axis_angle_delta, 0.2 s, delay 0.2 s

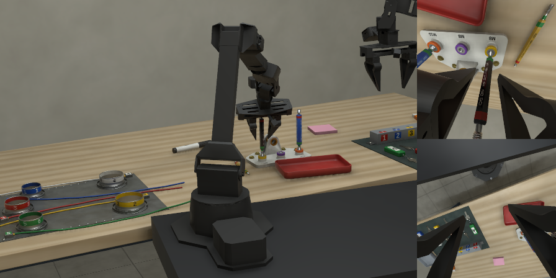R 286 -41 255, -3 -1 -100, -3 100 -1, 66. L 528 222 89, 44 -5 -90, 8 100 -2, 35. Camera -1266 807 638, 93 -22 -28, -25 -97 -4

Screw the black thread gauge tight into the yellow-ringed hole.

right position: 0.0 0.0 0.0; rotation: -0.82 0.56 -0.07 0.1
left position: 0.2 0.1 -0.1; rotation: 0.02 0.04 1.00 26.3; gripper: 3.5
